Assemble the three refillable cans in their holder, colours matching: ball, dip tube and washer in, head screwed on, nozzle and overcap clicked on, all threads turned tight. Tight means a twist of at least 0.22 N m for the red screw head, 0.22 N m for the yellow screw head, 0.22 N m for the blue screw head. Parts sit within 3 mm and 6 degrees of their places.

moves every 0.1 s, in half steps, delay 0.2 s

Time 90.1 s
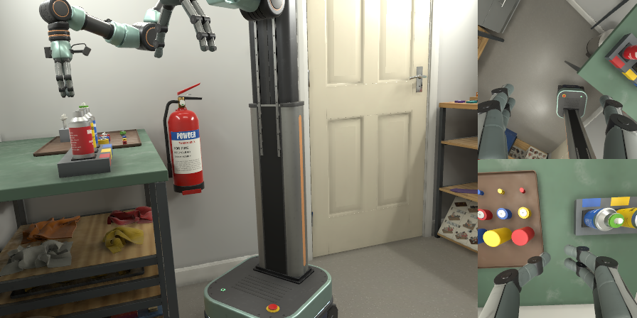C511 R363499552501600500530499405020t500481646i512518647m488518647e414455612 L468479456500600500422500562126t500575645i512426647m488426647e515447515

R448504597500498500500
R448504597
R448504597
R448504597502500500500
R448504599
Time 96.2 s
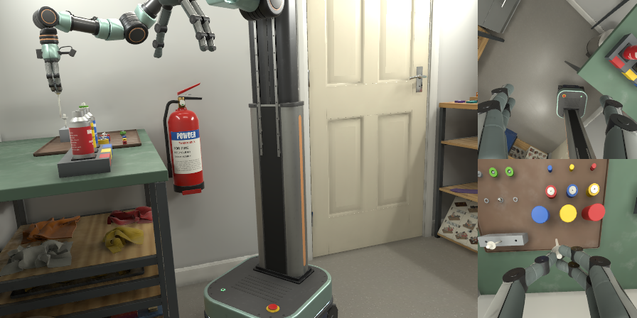C511 R337493592501600499530499405000t500491645i512510647m488505645e398444641 L468479456500600500422500562126t500575645i512426647m488426647e515447515

R554488397498500500500
R554486399496500500500
R554486399496500502500
R554486401496500502500
R554484403496500502500
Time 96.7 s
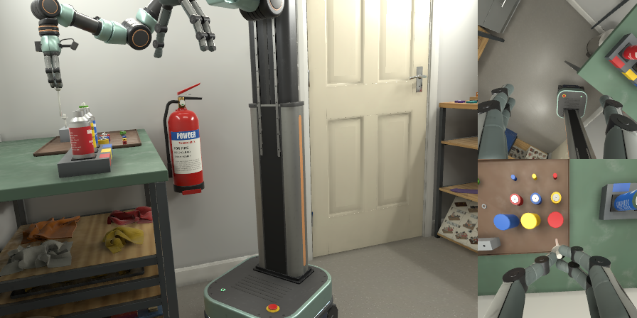C511 R352490561499600497530497405000t500491645i512510647m488505645e406451619 L468479456500600500422500562126t500575645i512426647m488426647e515447515

R556482401
R558480403498502500500
R560478405
R561474407498500500500
R563470411
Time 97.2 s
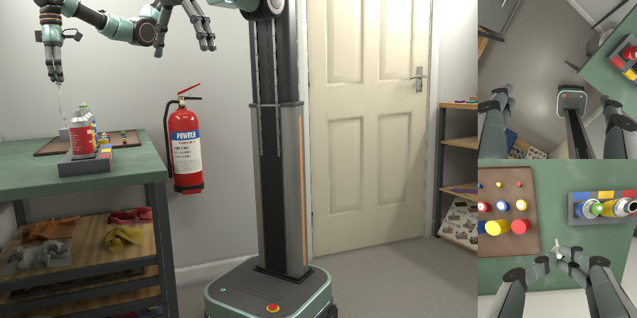C511 R365486537499600495529495404000t500491645i512510647m488505645e417449596 L468479456500600500422500562126t500575645i512426647m488426647e515447515

R567468412500500498500
R568468418
R572466420502500496500
R565480432502500496500
R552502450502500496500
